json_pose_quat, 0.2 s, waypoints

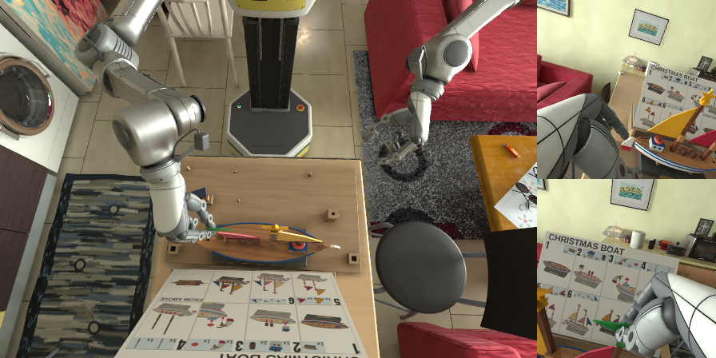R 844 -112 1203, 12 40 -91, 99 -15 6, 0, tips 17 43 133, 18 55 135, 7 48 68, -11 47 60. L 646 250 1184, 27 -72 -64, -94 -35 0, 28, tips 14 -20 134, 16 -81 136, 7 -47 80, -11 -44 71. Base. Camera 931 9 1767, -33 0 -94, -2 100 0
{"right": {"position": [0.844, -0.112, 1.203], "rotation": [0.116, -0.736, -0.642, -0.180], "gripper": 0.000, "thumb": [0.017, 0.043, 0.133], "index": [0.018, 0.055, 0.135], "middle": [0.007, 0.048, 0.068], "ring": [-0.011, 0.047, 0.060]}, "left": {"position": [0.646, 0.250, 1.184], "rotation": [0.241, 0.743, -0.519, 0.347], "gripper": 0.028, "thumb": [0.014, -0.020, 0.134], "index": [0.016, -0.081, 0.136], "middle": [0.007, -0.047, 0.080], "ring": [-0.011, -0.044, 0.071]}, "base": [0.000, 0.000, 0.000]}

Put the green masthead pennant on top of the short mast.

{"right": {"position": [0.844, -0.112, 1.200], "thumb": [0.022, 0.078, 0.115], "index": [0.026, 0.016, 0.109]}, "left": {"position": [0.646, 0.251, 1.184], "thumb": [0.014, -0.021, 0.134], "middle": [0.007, -0.047, 0.079]}}
